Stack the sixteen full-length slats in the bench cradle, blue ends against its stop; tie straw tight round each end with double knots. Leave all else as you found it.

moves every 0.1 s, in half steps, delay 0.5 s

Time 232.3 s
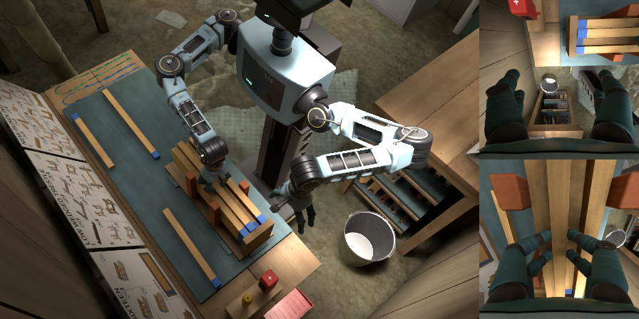C562 R492814395500600500578500562019t518483631i519518631m481518631r481483631e456751462 L548769353500600500441500580112t519566631i519434631m481434631r481566631e620721379

Ri500504500m500504500
hold
hold
hold
R500492502
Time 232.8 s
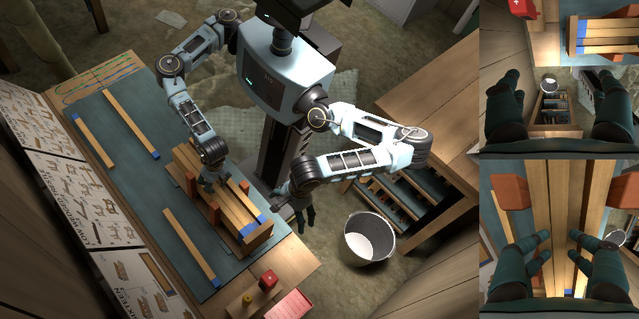C562 R492814395500600500578500562030t518477631i519523631m481523631r481478631e456750462 L548769353500600500441500580112t519566631i519434631m481434631r481566631e620721379

R500484504
R495464507
R488446515
R465440536
R442446558
R414464585e428478584
R394480603e421486607
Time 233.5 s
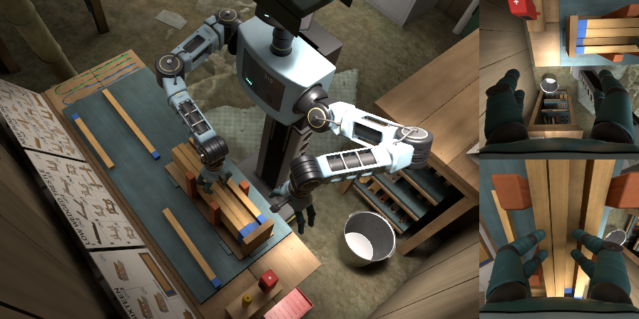C562 R492813395500600500578500562038t518473631i519527631m481527631r481473631e455750462 L548769353500600500441500580112t519566631i519434631m481434631r481566631e620721379

R381492617e422488625
R378496621
R376498623
R376500623
R376502623
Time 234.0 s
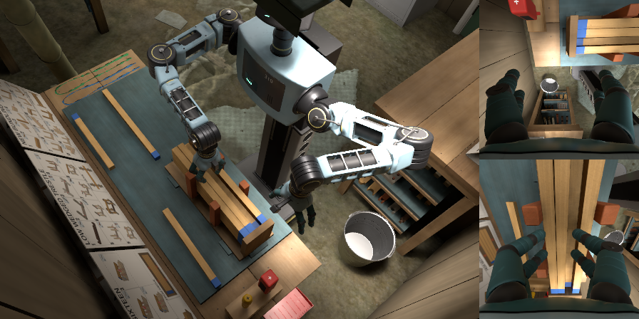C562 R484804402500600499578501562038t518473631i519527631m481527631r481473631e448746470 L548769353500600500441500580112t519566631i519434631m481434631r481566631e620721379

R376508625e483508647
R374524626e496508637
R374546626
R374576624
R376602623
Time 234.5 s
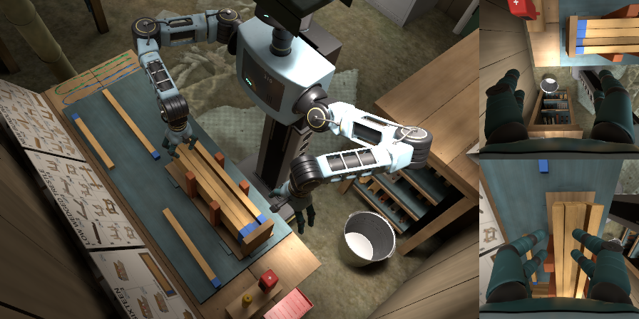C562 R460803425500600499578501562038t518473631i519527631m481527631r481473631e434745498 L548769353500600500440500580112t519566631i519434631m481434631r481566631e620721379

R376620625
R376626625
R378626623
R385618616e516522537
R407598596
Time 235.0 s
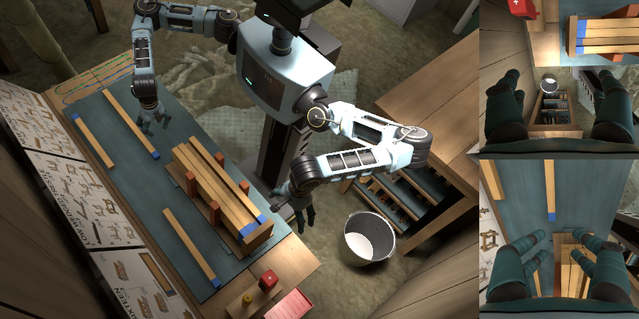C562 R435809449501600499578500562038t518473631i519527631m481527631r481473631e433748526 L548769354500600500440500580112t519566631i519434631m481434631r481566631e620721379

R431572571
R460544544
hold
hold
hold
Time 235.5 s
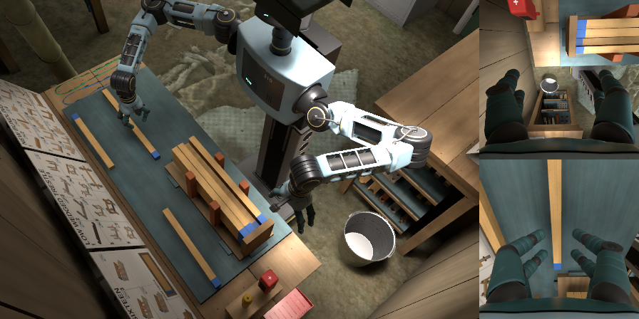C562 R411833472501600500578499562038t518473631i519527631m481527631r481473631e437755541 L548769354500600500440500580112t519566631i519434631m481434631r481566631e620721379

R500500502
hold
R500506500
R502520500
R502530500
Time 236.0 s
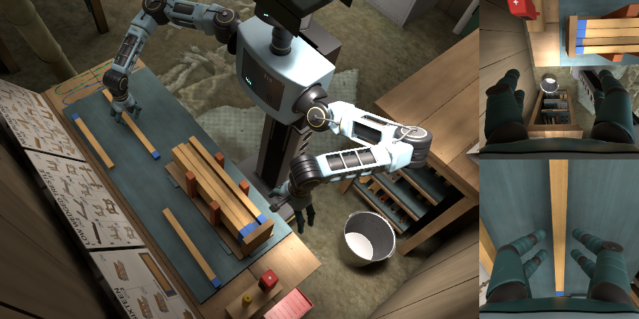C562 R402842482500600500578500562038t518473631i519527631m481527631r481473631e438756542 L548769354500600500441500580112t519566631i519434631m481434631r481566631e620721379

R502536500
R502532502
R502526502
hold
R502508502
hold
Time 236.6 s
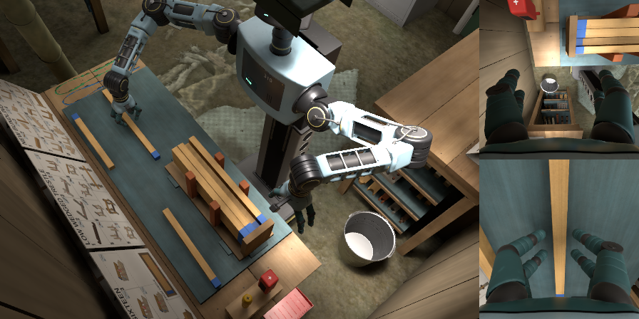C562 R402845482500600500578500562038t518473631i519527631m481527631r481473631e438757541 L548769354500600500441500580112t519566631i519434631m481434631r481566631e620721379

hold
hold
hold
hold
hold
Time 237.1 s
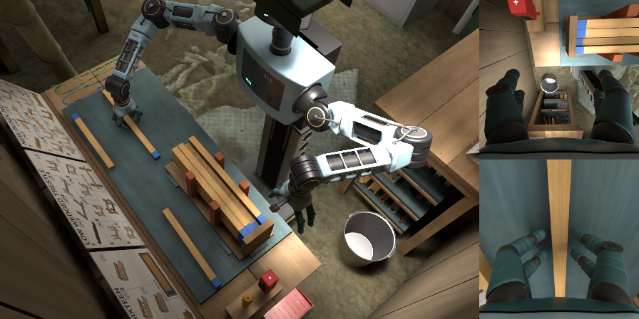C562 R402850482500600500578500562038t518473631i519527631m481527631r481473631e437759540 L548769354500600500441500580112t519566631i519434631m481434631r481566631e620721379

R502498500
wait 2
Rt500505500i500495500m500495500r500505500
hold
Ri500495500m500495500r500505500
Rt500505500i500495500m500495500r500505500
Rt500505500i500495500m500495500r500505500
Ri500495500m500495500r500505500
Rt501505500i500495500m500495500r500505500
Rt501501500i500499500m500498500r500501500
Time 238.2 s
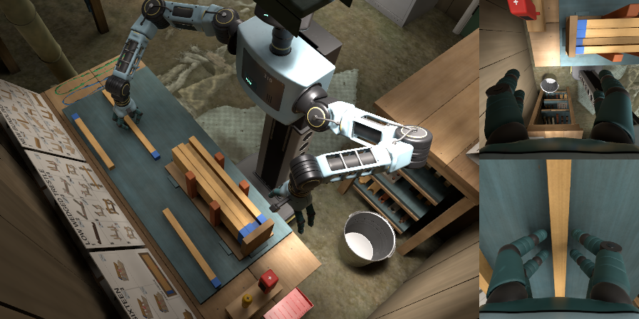C562 R402850481500600500578500562031t518477631i519523631m481523631r481477631e437759539 L548769354500600500441500580112t519566631i519434631m481434631r481566631e620721379

Rt500504498i500493497m500493497r500507497
Rt500508497i500486495m500486495r500513495
Rt500511496i500483493m500483493r500517493
Rr500516494
R502494502
R502488502
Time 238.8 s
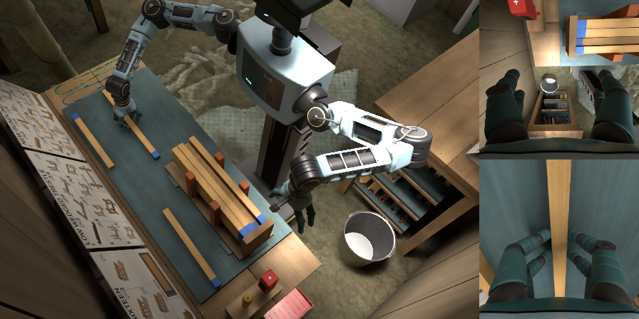C562 R402850481500600500578500562021t519482631i519518631m481518631r481482631e437759539 L548769354500600500441500580112t519566631i519434631m481434631r481566631e620721379

R502468500
R502438500
R502406500
R502378500
R513360491
R530352479
R556352454e498464502
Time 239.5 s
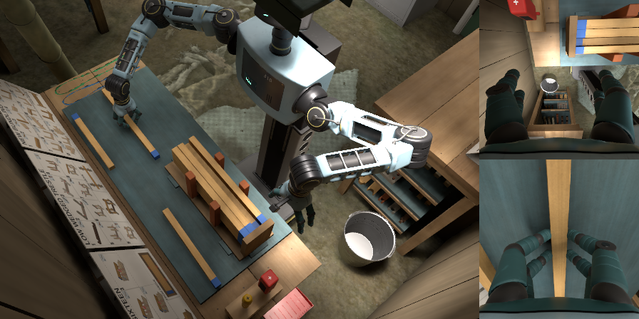C562 R402847481500600500578500562019t519483631i519518631m481518631r481483631e437758540 L548769354500600500441500580112t519566631i519434631m481434631r481566631e620721379

R587356427e490462479 Le500498500
R611372406e479464454
R628398394e473468436
R635430388
R639460385
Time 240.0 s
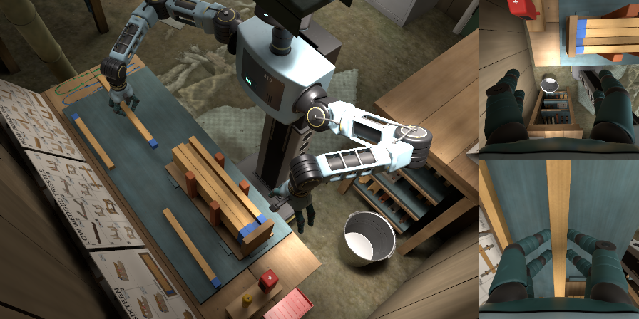C562 R404822479499600500578501562019t519483631i519518631m481518631r481483631e439753546 L548769354500600500440500580112t519566631i519434631m481434631r481566631e620721379

R641482383
R641492383e479490372
R643498383e488488363
R643498383e501488351
R643498385e514488348
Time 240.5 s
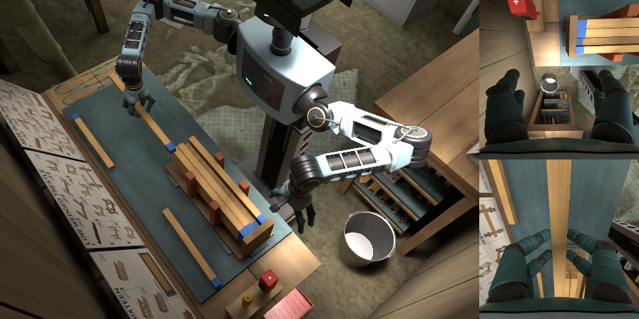C562 R426801460499600500578501562019t519483631i519518631m481518631r481483631e436746538 L548769354500600500440500580112t519566631i519434631m481434631r481566631e620721379

R643498385
R641500385
R641500385
R639502385
R637508389e586504362
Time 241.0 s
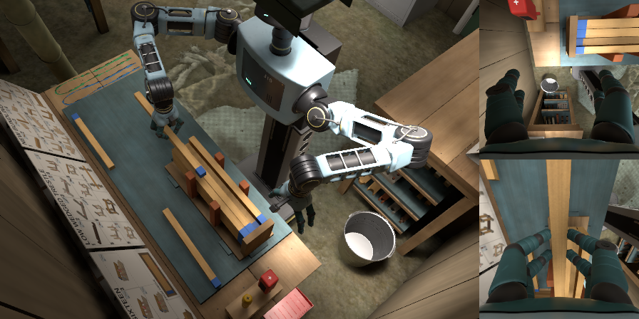C562 R453800436499600501578500562019t519483631i519518631m481518631r481483631e432743512 L548769354500600500441500580112t519566631i519434631m481434631r481566631e620721379

R621514405e587504385
R597520426
R565520451
hold
hold
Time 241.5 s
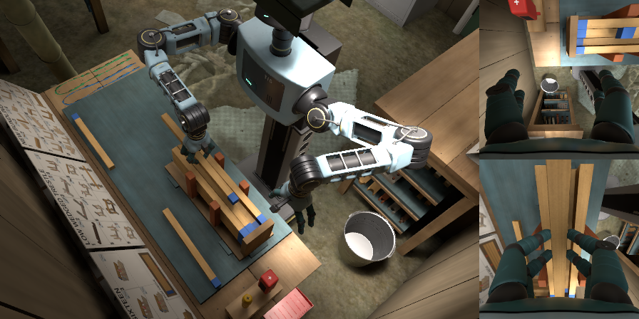C562 R480800412499600501578500562019t519483631i519518631m481517631r481483631e441743481 L548769353500600500441500580112t519566631i519434631m481434631r481566631e620721379

R506500499
hold
hold
R505518506
R505536508498498500500
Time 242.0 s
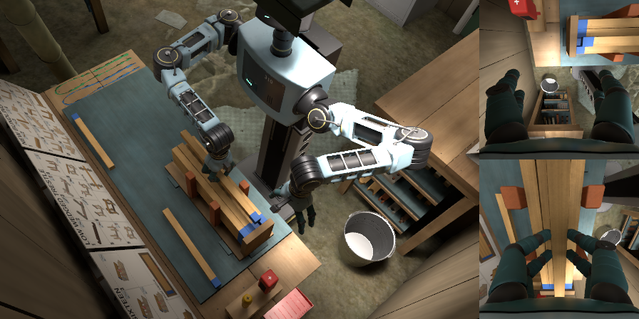C562 R496803399500600501578500562019t519483631i519518631m481517631r481483631e454744464 L548769353500600500441500580112t519566631i519434631m481434631r481566631e620721379

R503542510
R503538508
R502532504500500500500
R504530502i501485494m501485494r501516494
R504524500
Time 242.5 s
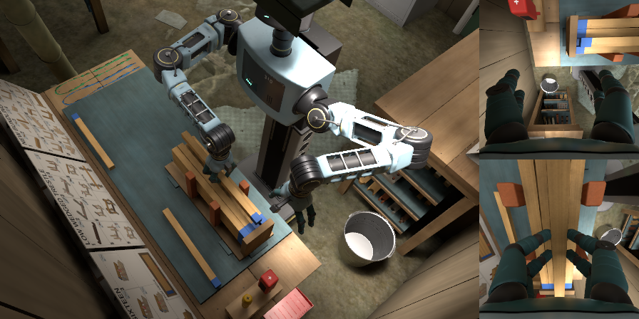C562 R496805399500600500578500562019t519483631i519518631m481517631r481483631e454745463 L548769353500600500440500580112t519566631i519434631m481434631r481566631e620721379

R504516498i501485494m501485494r501516494
R502510500i501485494m501485494r501516494
Rt499510496i501485494m501485494r501516494
R502502502i501485494m501485494r501516494
Ri501485494m501485494r501516494
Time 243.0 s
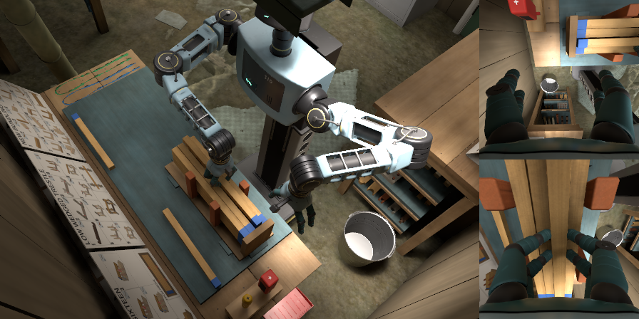C562 R497813399500600500578500563019t519483631i519518631m481518631r481483631e455749463 L548769353500600500441500580112t519566631i519434631m481434631r481566631e620721379

Ri501485494m501484494r501516494
Ri501485494m501484494r501516494
Ri501485494m501484494r501516494
Ri501485494m501484494r501516494
Rt500505498i501492497m501492497r501508497
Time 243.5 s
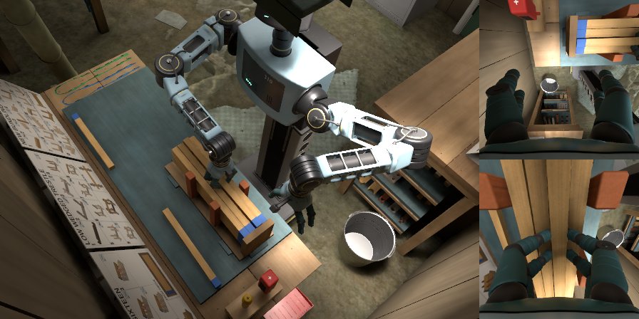C562 R497815399500600500578500563019t518483630i519518631m481518631r481483631e455750462 L548769354500600500441500580112t519566631i519434631m481434631r481566631e620721379

Rt500501500i500501500m500500499r500499500
Rt500498500i500502500m500502500r500498500
Rt500496500i500504500m500504500r500496500
Rt500493500i500507500m500507500r500493500
Rt500493500r500493500
Rr500495500
Rm500502500
R500480504
R500446504
R500412504e500454502
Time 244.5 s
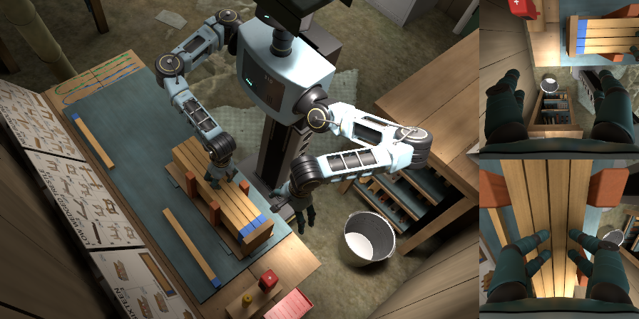C562 R498815399500600500578500563030t518477631i519523631m481523631r481477631e455750462 L548769353500600500440500580112t519566631i519434631m481434631r481566631e620721379

R500394504
R500404504
R500438504
hold
hold
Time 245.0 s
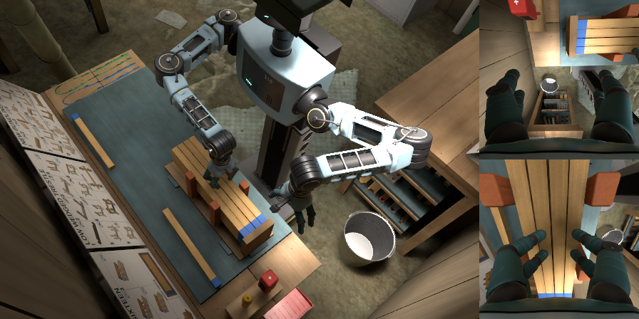C562 R497808399500600500578500563037t518474631i519526631m481526631r481474631e455747463 L548769353500600500441500580112t519566631i519434631m481434631r481566631e620721379

hold
hold
hold
hold
hold
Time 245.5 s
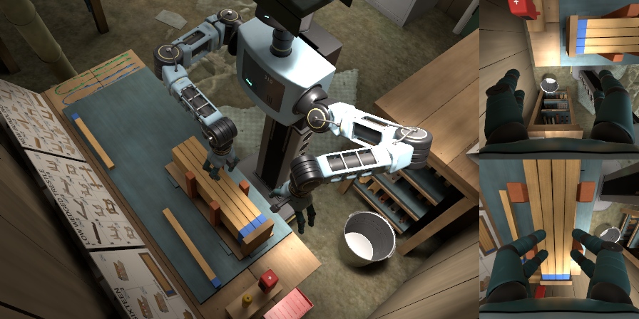C562 R497796399500600500578500563037t518474631i519526631m481526631r481474631e455741463 L548769353500600500441500580112t519566631i519434631m481434631r481566631e620722379

hold
R498500504
hold
hold
R500498504
hold
R500500504 L500500504
R500508504 L500508504
R500524504e502524498 L500522504e500522496
R500536504e502538498 L500534504e500538496
R500538502e502542498 L500536504e500542498
R500524502 L500526502e500530498
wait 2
